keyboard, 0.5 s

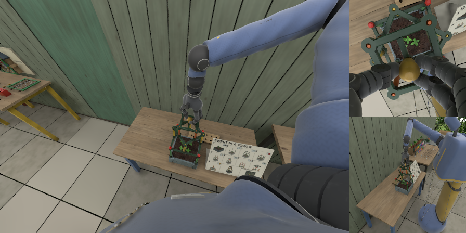R 90 545 451, 0 100 1, 77 0 -64, 19, tips 0 -22 175, 15 20 177, -15 19 177. Base. Camera 1041, 0 76 65, 100 0 0

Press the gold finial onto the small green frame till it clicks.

> z2 thumb 0 -33 16 index 0 27 11 middle 0 28 11
